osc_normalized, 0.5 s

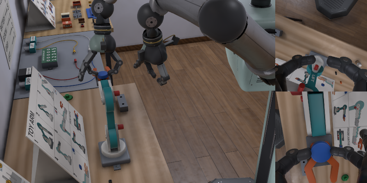R 591 42 248, 6 30 -95, 98 18 12, 31, tips 0 -26 129, 23 77 145, 0 23 131, -23 78 145. L 404 129 273, -7 -13 -99, -48 87 -8, 18, tips 0 19 129, 23 -103 129, 0 -17 131, -23 -100 131. Base. Camera 442 1162 876, 2 -85 -53, -100 0 -4

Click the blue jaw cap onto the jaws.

[-0.001, 0.003, 0.020, -0.015, -0.004, -0.001, 0.74, 0.000, -0.023, 0.013, 0.000, 0.000, 0.000, 0.000, 0.049, 0.035, 0.000, 0.000, 0.000, 0.000, 0.001, 0.000, 0.000, 0.000, 0.000, 0.71, 0.000, 0.000, 0.000, 0.000, 0.000, 0.000, 0.000, 0.000, 0.000, 0.000, 0.000, 0.000, 0.000, 0.000, 0.000]
